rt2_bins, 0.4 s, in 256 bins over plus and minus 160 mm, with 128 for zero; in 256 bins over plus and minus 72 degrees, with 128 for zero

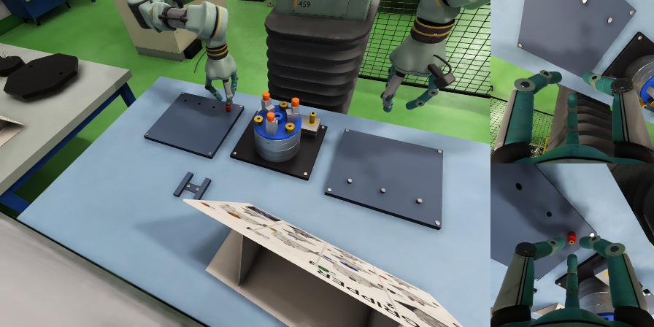R 363 -212 61, 0 0 -100, -25 97 0, 27, tips 0 -22 146, 19 11 147, -18 11 146. L 387 260 178, 0 0 -100, 85 -53 0, 39, tips 0 28 147, 24 -14 147, -24 -14 147. Base. Camera 937 171 590, -52 -32 -79, -41 91 -10

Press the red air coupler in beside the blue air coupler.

0 128 128 112 128 128 128 206 128 128 128 128 128 128 128 128 128 128 128 128 128 128 128 184 128 128 128 128 128 128 128 128 128 128 128 128
